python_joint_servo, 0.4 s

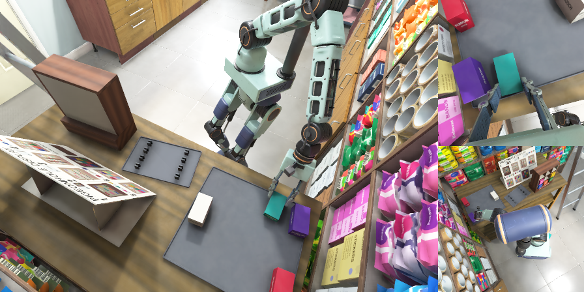R joints -85 45 -15 97 -14 23 59, 264 554 893, 33 19 -93, 49 -87 -1, 52. Torso joints 397. Base. Camera 669 684 1656, -35 -46 -82, -85 52 7
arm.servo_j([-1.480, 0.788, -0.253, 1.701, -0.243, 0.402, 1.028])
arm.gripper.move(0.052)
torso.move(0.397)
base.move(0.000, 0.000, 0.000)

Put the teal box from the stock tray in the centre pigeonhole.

arm.servo_j([-1.398, 0.616, -0.249, 1.871, -0.265, 0.376, 0.933])
arm.gripper.move(0.050)
